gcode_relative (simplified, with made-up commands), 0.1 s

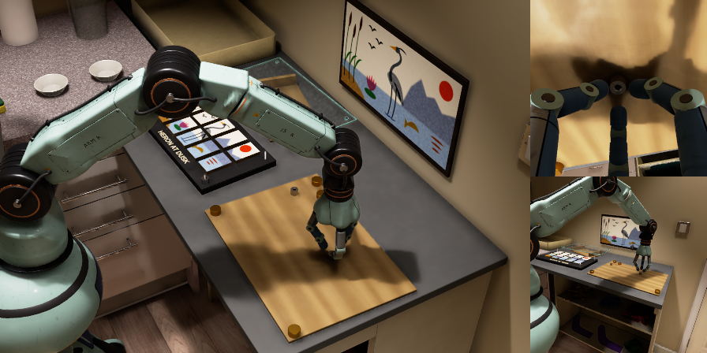R 550 -213 45, -1 0 -100, 74 -67 -1, 24, tips 0 -20 146, 18 10 146, -17 10 146. Base. Camera 7 -1197 1171, 28 71 -64, 93 -37 0

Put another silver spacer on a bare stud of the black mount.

G91 G1 X-0.3 Y0.5 Z-7.1 A0.0 B0.0 C0.0 S24.0
